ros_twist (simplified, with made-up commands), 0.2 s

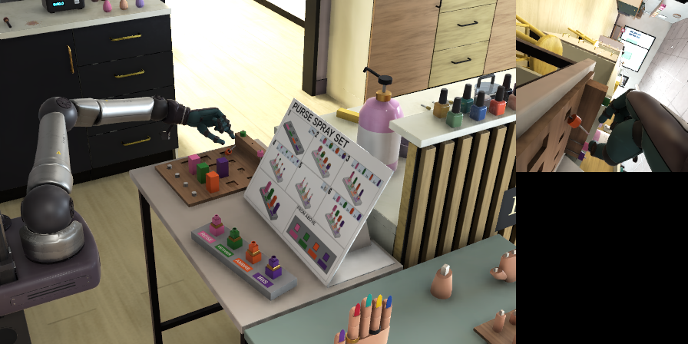R 659 318 68, 36 -87 -35, 92 38 0, 19, tips 15 23 125, 15 70 126, 6 44 74, -10 40 66, -21 39 59. Base. Camera -84 -1344 1033, 39 76 -51, 89 -45 1

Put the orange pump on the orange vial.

twist: {linear: {x: 0.002, y: 0.003, z: 0.001}, angular: {x: 0.00, y: 0.00, z: 0.00}}
gripper: {position: 0.018}
thumb: {thumb_x: 0.000, thumb_y: 0.000, thumb_z: 0.000}
index: {index_x: 0.000, index_y: 0.000, index_z: 0.000}
middle: {middle_x: 0.000, middle_y: 0.000, middle_z: 0.000}
ring: {ring_x: 0.000, ring_y: 0.000, ring_z: 0.000}
little: {little_x: 0.000, little_y: 0.000, little_z: 0.000}
cmd_vel: {linear: {x: 0.000, y: 0.000}, angular: {z: 0.00}}
